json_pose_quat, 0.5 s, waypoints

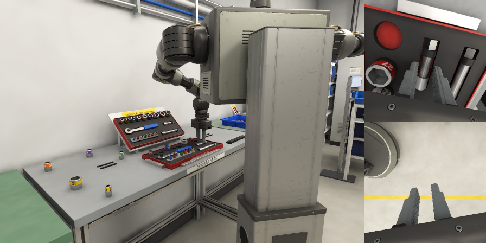R 395 -416 1062, 0 0 -100, 79 -61 0, 21. L 515 81 920, 1 0 -100, -79 -62 -1, 24. Base. Camera -654 363 1255, 97 -15 -18, -15 -99 -2
{"right": {"position": [0.395, -0.416, 1.062], "rotation": [0.002, -0.898, -0.439, 0.001], "gripper": 0.021}, "left": {"position": [0.515, 0.081, 0.920], "rotation": [0.002, -0.900, 0.437, -0.003], "gripper": 0.024}, "base": [0.000, 0.000, 0.000]}

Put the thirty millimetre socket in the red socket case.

{"left": {"position": [0.473, 0.140, 0.970], "rotation": [0.001, -0.908, 0.418, 0.001], "gripper": 0.059}}
